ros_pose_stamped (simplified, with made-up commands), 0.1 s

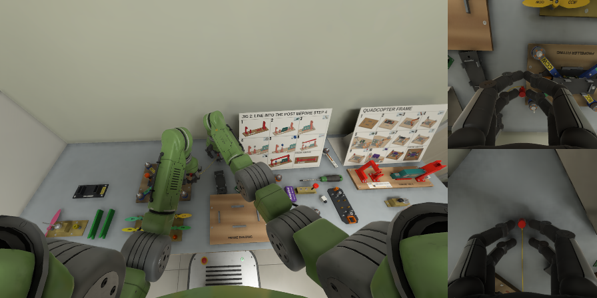R 591 21 18, 0 -1 -100, -57 -82 1, 21, tips 18 -19 146, 18 18 147, -18 19 147, -18 -19 146. L 425 133 99, -1 0 -100, -1 100 0, 0, tips 18 8 146, 18 -5 146, -18 -13 146, -18 14 146. Base. Head -2 54. Camera 107 -1 740, 59 -2 -81, -3 -100 0
right_pose: {position: {x: 0.5908, y: 0.0214, z: 0.0177}, orientation: {x: 0.954, y: -0.299, z: 0.001, w: 0.003}}
right_gripper: {position: 0.0212}
right_thumb: {thumb_x: 0.0184, thumb_y: -0.0188, thumb_z: 0.1462}
right_index: {index_x: 0.0184, index_y: 0.0185, index_z: 0.1467}
right_middle: {middle_x: -0.0184, middle_y: 0.0188, middle_z: 0.1465}
right_ring: {ring_x: -0.0184, ring_y: -0.0186, ring_z: 0.1463}
left_pose: {position: {x: 0.4255, y: 0.1331, z: 0.0995}, orientation: {x: 0.007, y: -1.000, z: 0.001, w: 0.003}}
left_gripper: {position: 0.0000}
left_thumb: {thumb_x: 0.0184, thumb_y: 0.0078, thumb_z: 0.1459}
left_index: {index_x: 0.0184, index_y: -0.0052, index_z: 0.1459}
left_middle: {middle_x: -0.0184, middle_y: -0.0130, middle_z: 0.1461}
left_ring: {ring_x: -0.0184, ring_y: 0.0136, ring_z: 0.1460}
base: {forward: 0.0000, left: 0.0000, turn_left: 0.000}
head: {pan: -0.030, tilt: 0.938}

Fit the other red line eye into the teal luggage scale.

right_pose: {position: {x: 0.5908, y: 0.0212, z: 0.0179}, orientation: {x: 0.954, y: -0.299, z: 0.001, w: 0.003}}
right_gripper: {position: 0.0184}
right_thumb: {thumb_x: 0.0184, thumb_y: -0.0168, thumb_z: 0.1462}
right_index: {index_x: 0.0184, index_y: 0.0155, index_z: 0.1467}
right_middle: {middle_x: -0.0184, middle_y: 0.0158, middle_z: 0.1465}
right_ring: {ring_x: -0.0184, ring_y: -0.0166, ring_z: 0.1463}
left_pose: {position: {x: 0.4253, y: 0.1330, z: 0.0995}, orientation: {x: 0.007, y: -1.000, z: 0.001, w: 0.003}}
left_thumb: {thumb_x: 0.0184, thumb_y: 0.0048, thumb_z: 0.1446}
left_index: {index_x: 0.0184, index_y: -0.0013, index_z: 0.1440}
left_middle: {middle_x: -0.0184, middle_y: -0.0083, middle_z: 0.1445}
left_ring: {ring_x: -0.0184, ring_y: 0.0093, ring_z: 0.1445}
